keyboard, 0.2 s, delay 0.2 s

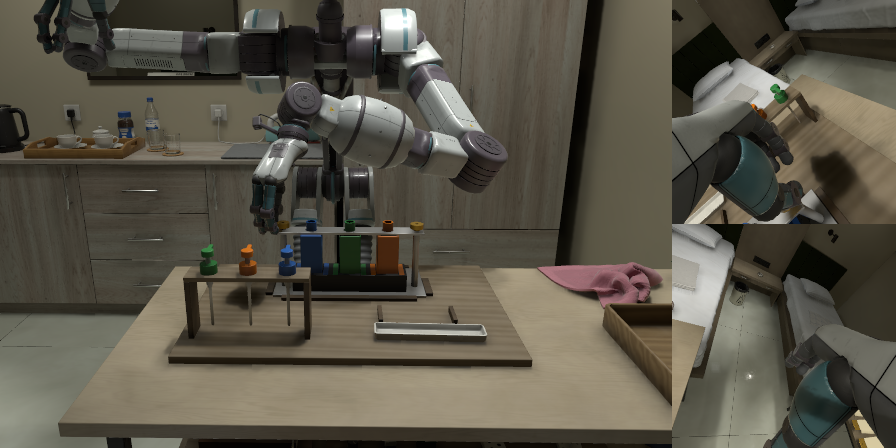R -534 13 1273, 0 100 0, -44 0 -90, 119, tips 21 -14 152, 30 130 154, 6 130 155. L -130 364 1132, 0 100 0, 28 0 96, 26, tips 29 -39 152, 33 -85 155, 9 -85 154. Base. Camera 535, 0 31 95, 100 0 0

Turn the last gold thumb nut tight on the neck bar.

L> a5 s19 z12 thumb -2 1 0 B 0 0 0.1
